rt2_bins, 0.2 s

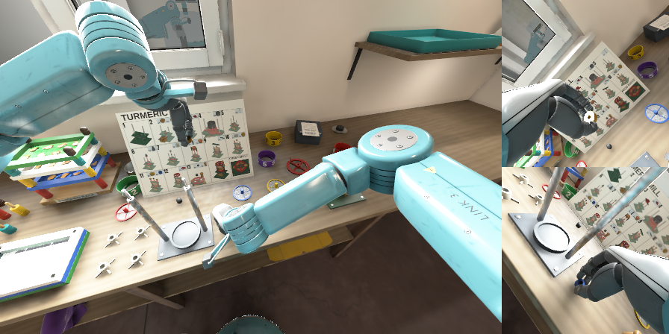R 391 75 26, 0 0 -100, 86 51 0, 11, tips 15 34 125, 25 60 126, 7 59 125. L 512 162 282, 0 0 -100, -98 -18 0, 19, tips 14 -28 124, 23 -62 125, 6 -62 126. Base. Head 0 45. Camera 167 0 521, 71 0 -71, 0 -100 0

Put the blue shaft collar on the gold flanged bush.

0 133 124 153 128 128 128 255 128 128 128 128 128 128 128 128 128 128 128 128 128 128 128 244 128 128 128 128 128 128 128 128 128 128 128 128 128 128
